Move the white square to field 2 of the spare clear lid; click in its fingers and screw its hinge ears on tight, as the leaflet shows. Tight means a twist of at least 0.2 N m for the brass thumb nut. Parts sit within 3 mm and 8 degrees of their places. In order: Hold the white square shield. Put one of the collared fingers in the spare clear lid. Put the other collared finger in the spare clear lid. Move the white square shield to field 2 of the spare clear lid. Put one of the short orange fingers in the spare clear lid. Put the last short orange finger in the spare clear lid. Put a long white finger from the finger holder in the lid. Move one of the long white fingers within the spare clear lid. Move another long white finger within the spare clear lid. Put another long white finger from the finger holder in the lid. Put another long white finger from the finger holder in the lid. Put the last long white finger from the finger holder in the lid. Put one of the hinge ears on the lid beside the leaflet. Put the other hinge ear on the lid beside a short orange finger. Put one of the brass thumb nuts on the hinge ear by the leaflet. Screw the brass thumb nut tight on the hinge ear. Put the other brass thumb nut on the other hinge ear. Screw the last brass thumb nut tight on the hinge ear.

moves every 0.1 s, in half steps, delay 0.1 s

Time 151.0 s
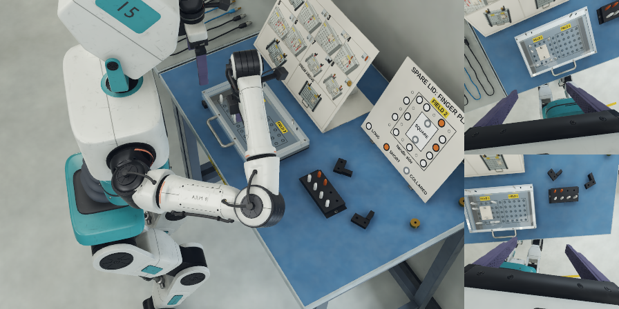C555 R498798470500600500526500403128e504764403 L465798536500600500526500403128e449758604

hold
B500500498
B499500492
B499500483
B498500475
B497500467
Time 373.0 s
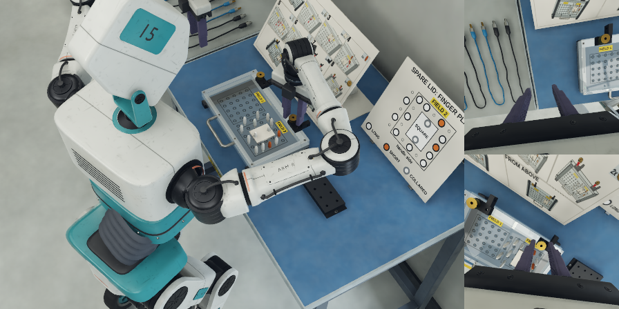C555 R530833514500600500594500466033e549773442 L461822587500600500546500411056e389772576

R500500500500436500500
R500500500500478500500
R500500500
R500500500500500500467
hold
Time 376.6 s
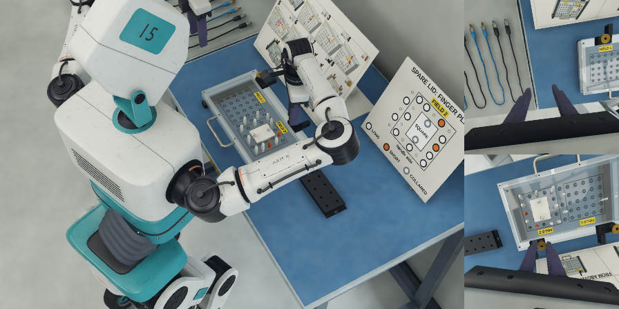C555 R530833515499600500506500600024e546760441 L461822587500600500546500411056e389772576

hold
hold
R500500498500546500500
R500500498500584500500
R500500498500562500500
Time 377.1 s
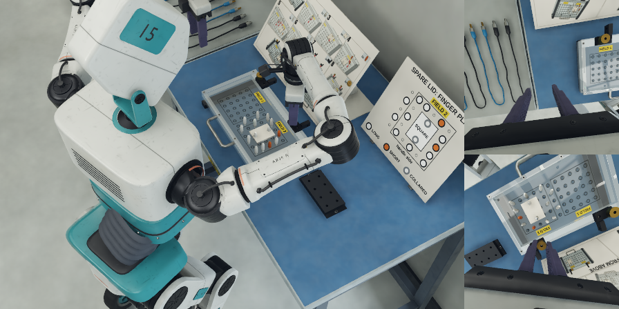C555 R530833515500600501538499593024e546759441 L461822587500600500546500411056e389772576

R500500498498522500500
hold
hold
R500500498500500500514
R500500498500500500512
hold
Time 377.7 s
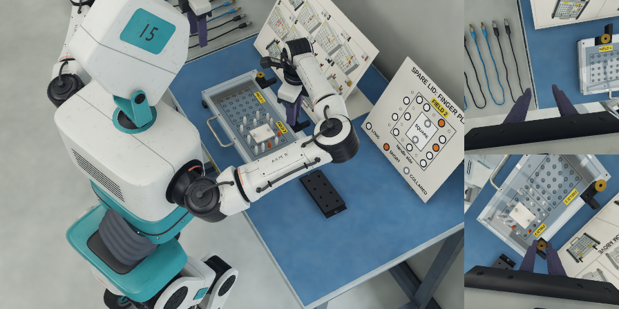C555 R530833514500600500548500588023e546758441 L461822587500600500546500411056e389772576

hold
hold
hold
R499486502
R498460500
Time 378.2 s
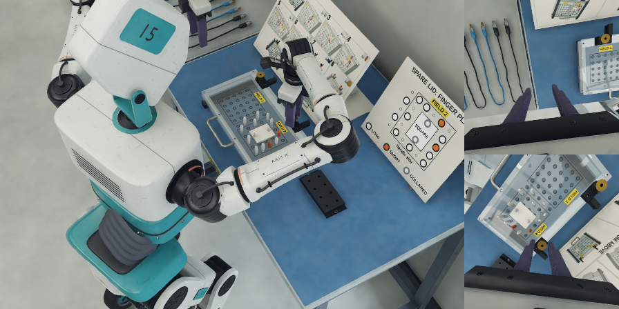C555 R530832514500600500547500588035e545758441 L461822587500600500546500411056e389772576

R495446481500492500500e495474479
R490452449500482500500e503476450
R484462424498472500525
R481468410498466500500
R480474406498464500500
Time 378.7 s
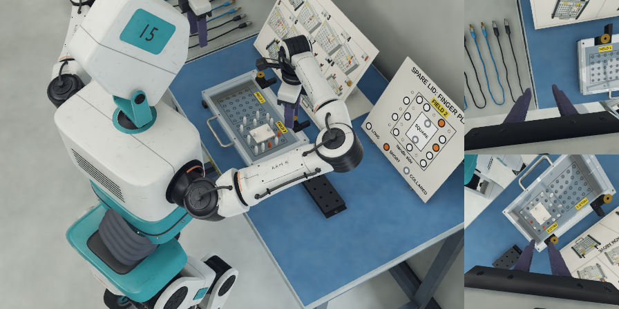C555 R526819497500600500526500597050e546754427 L461822587500600500546500411056e389772576

R480476406498464500500
R480476408499466502500
R482478414499468502500
R485482429498472500500
R488488449498480500500
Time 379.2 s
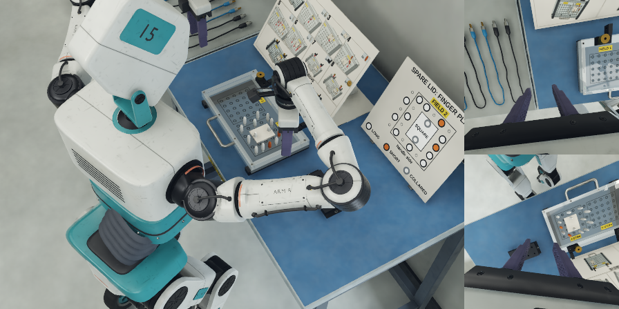C555 R521814475500600501497499600060e547758406 L461822587500600500546500411056e389772576

R493492471498488500500
R497498486
hold
R500500500
hold
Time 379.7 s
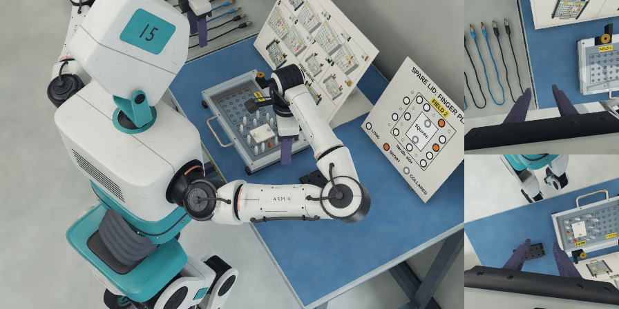C555 R521813473500600500494500600060e547759403 L461822587500600500546500411056e389772576

hold
hold
R500502500
hold
hold
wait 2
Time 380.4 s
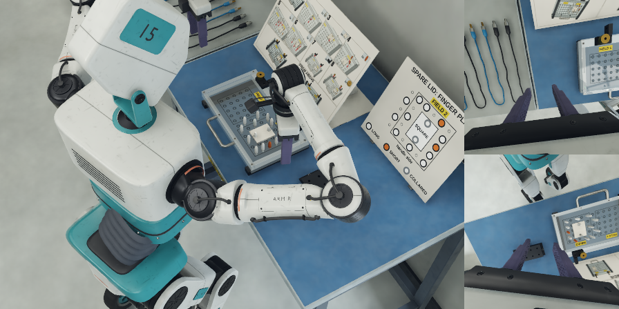C555 R521813473500600500494500600060e547759403 L461822587500600500546500411056e389772576

hold
hold
hold
hold
hold
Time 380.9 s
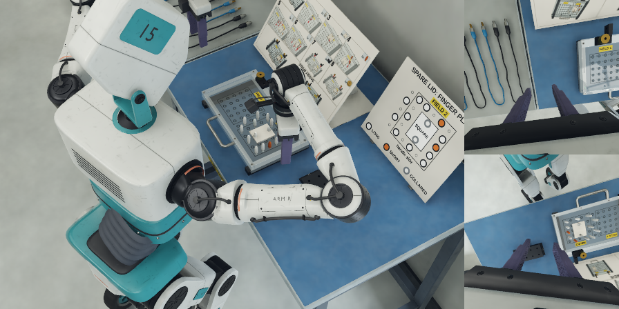C555 R521813473500600500494500600060e547759403 L461822587500600500546500411056e389772576

done
